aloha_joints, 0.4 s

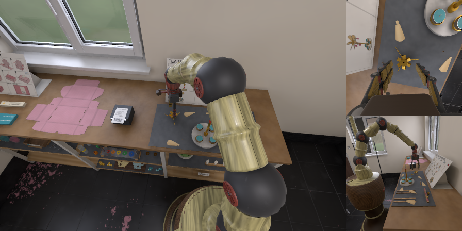R joints -19 22 30 80 0 47 99, 623 206 101, 1 0 -100, -98 -18 -1, 71. Torso joints 185. Base. Camera 50 196 865, 57 1 -82, 2 -100 0
[-0.333, 0.386, 0.521, 1.398, 0.000, 0.826, 1.723, 0.54, 0.185, 0.000, 0.000, 0.000]

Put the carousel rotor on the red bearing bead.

[-0.332, 0.436, 0.545, 1.383, 0.000, 0.768, 1.721, 0.54, 0.185, 0.000, 0.000, 0.000]
